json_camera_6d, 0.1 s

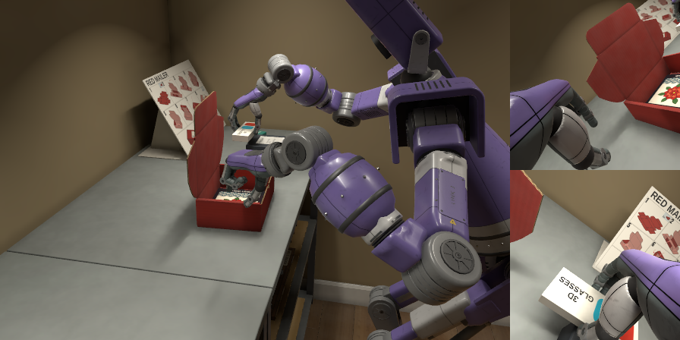R -30 -127 1542, -1 93 38, -97 -10 21, 46, tips 16 15 124, 21 75 125, 4 76 125, -13 75 122. L -33 49 1004, -29 77 56, 73 56 -40, 21, tips 15 -22 125, 15 -73 125, 6 -44 74, -10 -40 66. Base. Camera 1385, 0 -93 -37
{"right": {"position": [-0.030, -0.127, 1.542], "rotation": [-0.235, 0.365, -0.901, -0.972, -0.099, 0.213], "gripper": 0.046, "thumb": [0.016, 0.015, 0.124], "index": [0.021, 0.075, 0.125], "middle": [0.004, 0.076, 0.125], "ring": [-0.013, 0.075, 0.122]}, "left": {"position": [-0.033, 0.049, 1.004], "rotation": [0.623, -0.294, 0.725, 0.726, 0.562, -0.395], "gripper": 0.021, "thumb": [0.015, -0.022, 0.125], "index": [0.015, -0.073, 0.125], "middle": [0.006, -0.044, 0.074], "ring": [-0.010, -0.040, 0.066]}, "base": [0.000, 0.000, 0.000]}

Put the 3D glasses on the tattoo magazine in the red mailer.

{"right": {"position": [-0.011, -0.113, 1.492], "rotation": [-0.218, 0.365, -0.905, -0.976, -0.084, 0.201], "gripper": 0.031, "thumb": [0.015, 0.038, 0.120], "index": [0.021, 0.063, 0.123], "middle": [0.004, 0.069, 0.124], "ring": [-0.012, 0.072, 0.121]}, "left": {"position": [-0.033, 0.049, 1.004], "rotation": [0.622, -0.294, 0.725, 0.726, 0.562, -0.395], "gripper": 0.022, "thumb": [0.015, -0.022, 0.125], "index": [0.015, -0.073, 0.125], "middle": [0.006, -0.044, 0.074], "ring": [-0.010, -0.040, 0.066]}, "base": [0.000, 0.000, 0.000]}
